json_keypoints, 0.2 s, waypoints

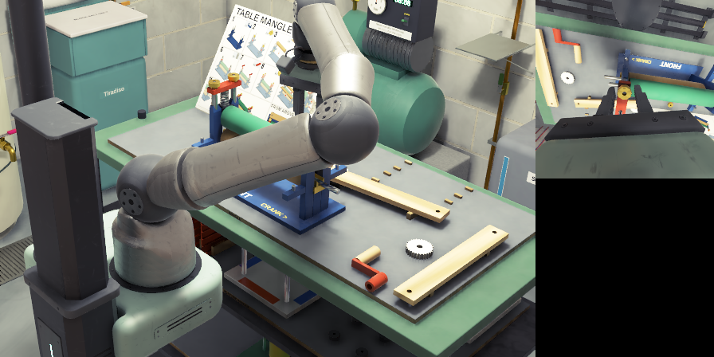R 390 -39 242, 0 0 -100, -24 97 0, 34. Base. Camera -645 -963 904, 62 61 -50, 71 -70 2
{"arm": {"points": [389.7, -39.1, 361.5, 396.6, -65.3, 241.6, 383.7, -13.2, 241.5]}, "base": [0.0, 0.0, 0.000]}

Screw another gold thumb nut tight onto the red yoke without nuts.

{"arm": {"points": [389.8, -39.3, 361.3, 392.7, -49.2, 241.4, 387.9, -29.8, 241.3]}, "base": [0.0, -0.1, 0.000]}
